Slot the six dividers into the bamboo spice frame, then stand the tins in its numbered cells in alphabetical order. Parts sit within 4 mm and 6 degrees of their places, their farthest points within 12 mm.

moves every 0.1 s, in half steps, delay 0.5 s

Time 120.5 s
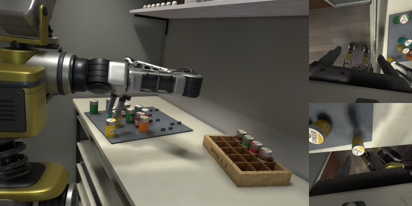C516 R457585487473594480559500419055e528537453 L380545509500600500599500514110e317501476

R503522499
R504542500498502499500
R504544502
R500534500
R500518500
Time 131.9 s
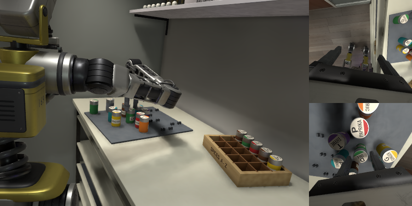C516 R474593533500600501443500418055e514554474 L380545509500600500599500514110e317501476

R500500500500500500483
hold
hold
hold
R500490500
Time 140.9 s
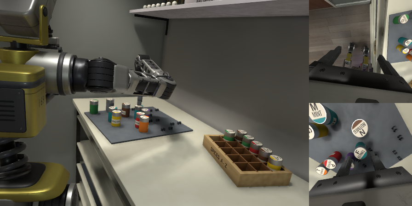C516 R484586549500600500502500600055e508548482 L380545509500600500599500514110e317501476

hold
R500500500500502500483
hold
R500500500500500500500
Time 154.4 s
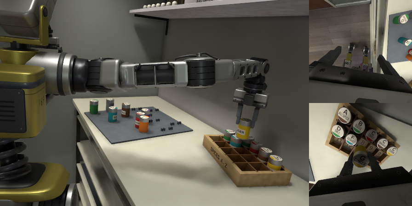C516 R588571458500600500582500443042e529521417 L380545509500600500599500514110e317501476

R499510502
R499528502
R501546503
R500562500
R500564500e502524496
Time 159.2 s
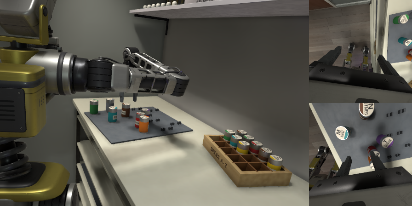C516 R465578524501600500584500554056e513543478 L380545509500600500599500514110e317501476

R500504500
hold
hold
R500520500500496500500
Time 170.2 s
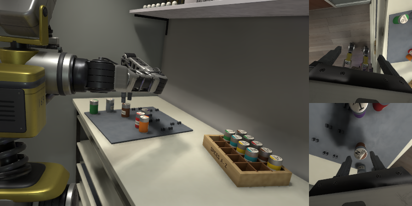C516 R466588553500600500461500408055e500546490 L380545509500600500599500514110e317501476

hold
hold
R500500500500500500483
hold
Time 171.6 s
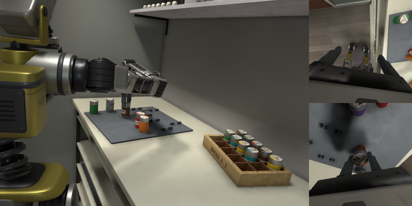C516 R466591553500600500461500408042e500547490 L380545509500600500599500514110e317501476

R588464414497504501500e575472412
R588478412497504501500e569480402
R591486411498504499500
R592492410498504499500
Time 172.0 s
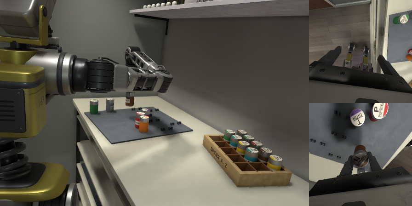C516 R475574544500600501460501408042e509540483 L380545509500600500599500514110e317501476

R592496410499504502500
R593498412499506502500
R592500414e516466387
R590500413498504499500e507464387
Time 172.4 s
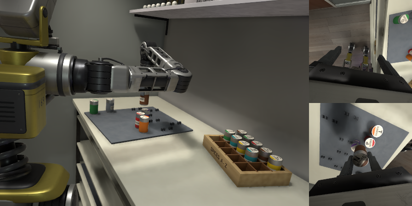C516 R495568525500600500457500410042e524535463 L380545509500600500599500514110e317501476

R590498413500504500500e497468394
R591500411500504500500e490478403
R593500412498506499500
R590500413
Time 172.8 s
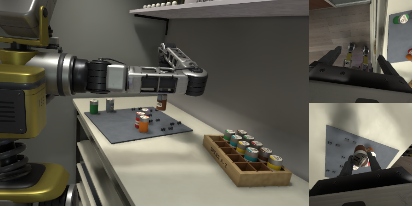C516 R513567508499600500454500411042e530532443 L380545509500600500599500514110e317501476

R590500413500504500500
R592500414501504498500e480498441
R593500412501506498500e483502454
R591500411e486496466
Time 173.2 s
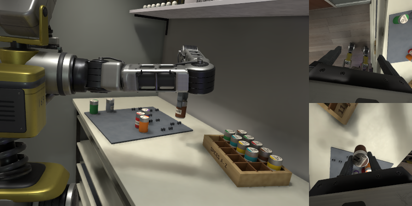C516 R533567489499600500452500412042e530525420 L380545509500600500599500514110e317501476

R590500413498504499500e489498477
R590502413498504499500e495500488
R592504414498504499500e497504496
R588506417499504497500
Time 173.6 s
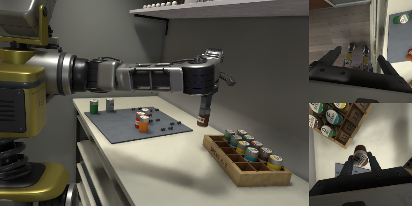C516 R556568467499600501448500415042e524523402 L380545509500600500599500514110e317501476

R584508421499504497500
R571508435
R556510450500502500500
R538510470
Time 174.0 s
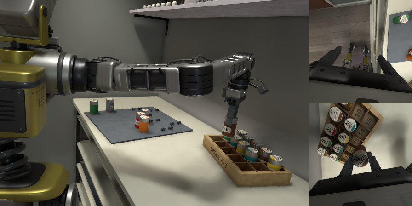C516 R576568448499600500445500416042e523523399 L380545509500600500599500514110e317501476

R521510484498502499500
R509506496
hold
hold
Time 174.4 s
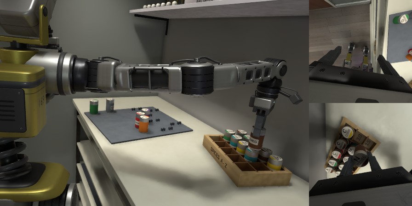C516 R591570433499600500443500418042e525523404 L380545509500600500599500514110e317501476

hold
hold
R500518500
R502538501
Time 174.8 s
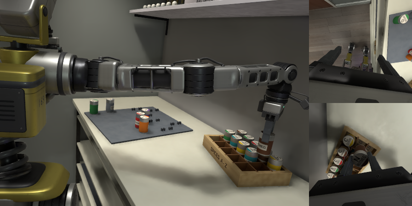C516 R594572430500600500443500418042e526524407 L380545509500600500599500514110e317501476

R502554501
R500564500
R500562500
R500552500
R500542500e499526497
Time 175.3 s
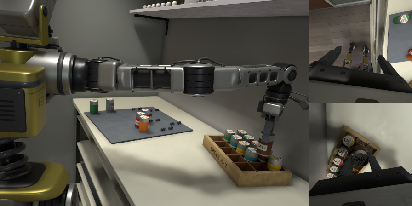C516 R594574430500600499443499418042e526525406 L380545509500600500599500514110e317501476

R500532500
R500520500
R500512500
hold
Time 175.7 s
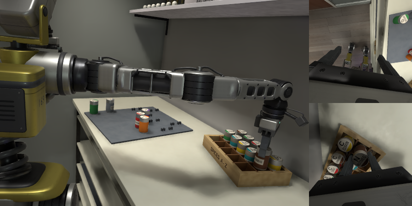C516 R594587430500600500443500418042e527530406 L380545509500600500599500514110e317501476

hold
hold
R500502500500500500514
hold
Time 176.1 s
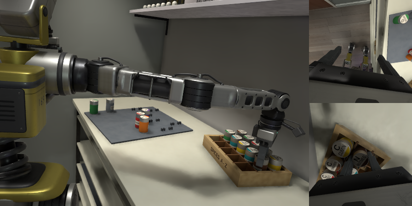C516 R594594430500600500443500418042e527534406 L380545509500600500599500514110e317501476

hold
hold
hold
hold
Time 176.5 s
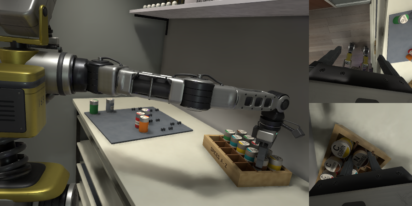C516 R594594430500600500443500418056e527534406 L380545509500600500599500514110e317501476

R500482500
R497460501
R489430508500498500500
R477412520500496500500
R447428543500490500500
R419456564502486501500e482486460
R402482576502484501500e481496462
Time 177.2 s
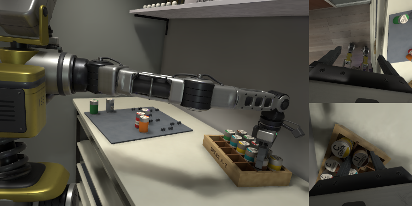C516 R594593430500600500443500418056e527533406 L380545509500600500599500514110e317501476

R395496580500482500500e489500477
R395500581499482502500e493500487
R394502583501482503500e500502500
R393502581501482503500e508502515
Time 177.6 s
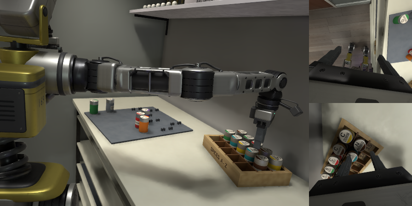C516 R586576437500600500447500415056e523525399 L380545509500600500599500514110e317501476

R393500581501482503500e513502524
R395502581502482501500e517506533
R395502581502482501500
R394500579501482503500
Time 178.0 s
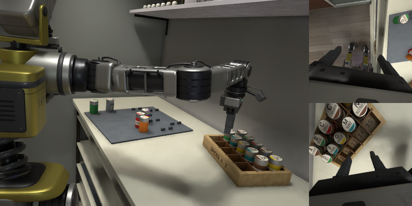C516 R564574454501600499458500409056e522525396 L380545509500600500599500514110e317501476

R394500579499482502500
R395500577500482500500
R395500577502482501500
R395500577501484503500
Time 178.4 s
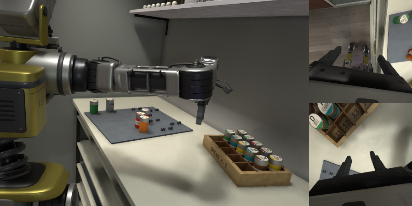C516 R541575472501600500471500404056e525525403 L380545509500600500599500514110e317501476

R395500577499484502500
R395502575500482500500
R395502575500482500500
R395500575502482501500
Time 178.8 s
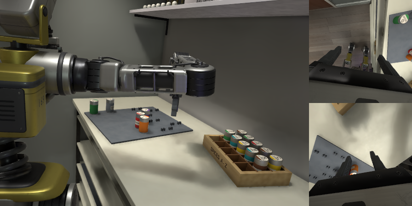C516 R517574489501600500485500401056e530527421 L380545509500600500599500514110e317501476

R393500576502482501500e455522625
R393500576500482500500e446514618
R394498574500482500500
R392500573502482501500
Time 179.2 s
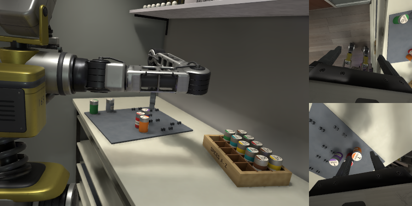C516 R497575504500600500496500400056e530531441 L380545509500600500599500514110e317501476

R392504573502482501500
R392510573502482501500
R393514572502482501500
R395520571502484501500
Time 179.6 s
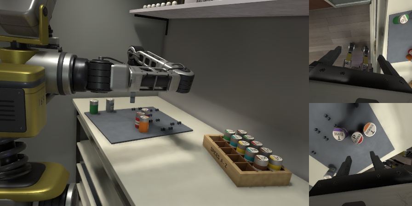C516 R470575522500600499511499401056e517537475 L380545509500600500599500514110e317501476

R402526567502484501500
R420532554502486501500
R439532541502490501500
R465530525502494501500
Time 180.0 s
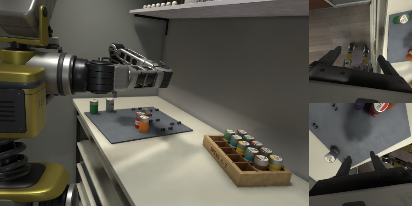C516 R447576538500600500524499403056e496538494 L380545509500600500599500514110e317501476

R485524513
R497514505
hold
hold
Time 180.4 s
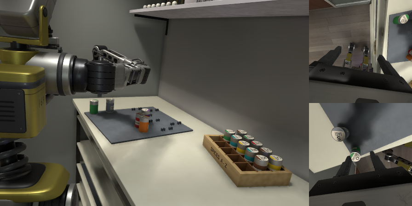C516 R427582551500600499535499406056e477539503 L380545509500600500599500514110e317501476

hold
R500522500
R501542498
R501546498
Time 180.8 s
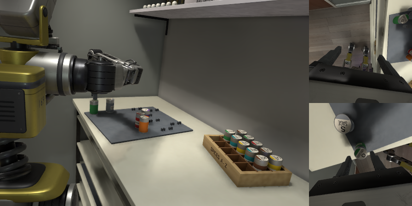C516 R423586554500600500536500407056e474540503 L380545509500600500599500514110e317501476

R500534500
R500518500
R500506500
hold
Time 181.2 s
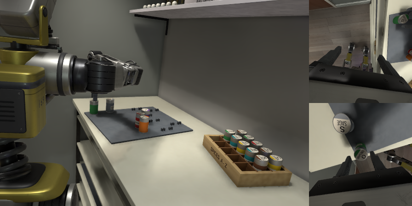C516 R423589554500600500536500407056e474541503 L380545509500600500599500514110e317501476

hold
R500500500500500500482
hold
hold
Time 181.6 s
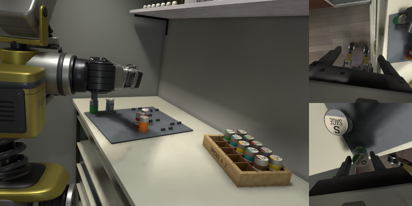C516 R423595554500600500536500407056e475545502 L380545509500600500599500514110e317501476

hold
R500496500
R500482500500500500494
R502464501
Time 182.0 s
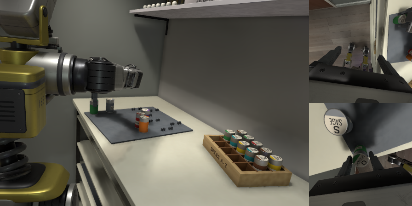C516 R423595554500600500536500407042e475545502 L380545509500600500599500514110e317501476

R509434496500496500500
R521410488500490500500
R554412473500478500500
R583430459500466500500e583462472
R605460452498458499500e600470456
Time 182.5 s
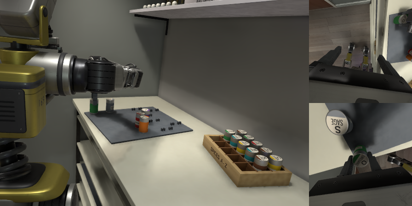C516 R424591554500600500536500407042e475543503 L380545509500600500599500514110e317501476

R613482444498452499500e603486442
R614496443498450499500
R615500444498452499500
R615502444498452499500
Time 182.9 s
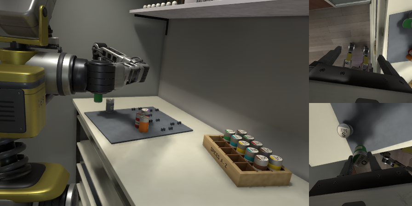C516 R435574548500600501551501414042e486535499 L380545509500600500599500514110e317501476

R614502443498452499500
R614500443500452500500
R614500445500450500500
R614500445498450499500
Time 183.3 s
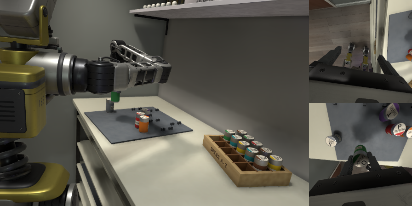C516 R459571536500600501578500437042e508533485 L380545509500600500599500514110e317501476

R613500444498452499500
R613500444500452500500
R613500444500450500500
R614500445498450499500
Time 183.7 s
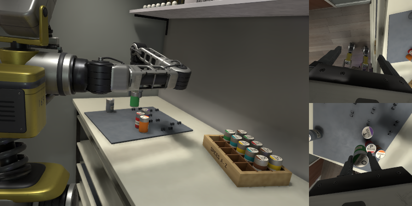C516 R482571525500600501594501465042e520534470 L380545509500600500599500514110e317501476

R614500445498450499500
R613500444500450500500
R612498446500450500500
R614500445500450500500
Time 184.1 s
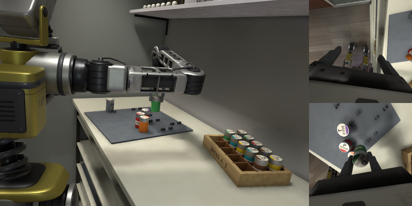C516 R510571512500600500600500506042e530532443 L380545509500600500599500514110e317501476

R614500445501452498500e499500466
R609500447501452498500
R603500451499454497500
R589500457498462499500
